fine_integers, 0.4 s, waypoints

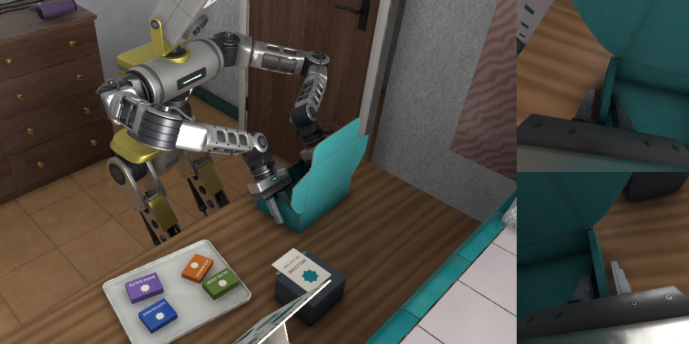R 521 -91 29, 60 -9 -80, -11 -99 3, 30. L 541 135 28, 61 -1 -80, -5 -100 -3, 30. Base. Camera 1043 -920 928, -47 64 -61, 79 61 3
52099,-9067,2884,29153,-1396,9804,3025,54093,13513,2844,-29644,904,-10006,2988,0,0,0

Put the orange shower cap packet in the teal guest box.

52215,-9070,3344,29099,-1302,10073,3025,54245,13485,3377,-29736,1057,-10421,2988,-8,-6,1
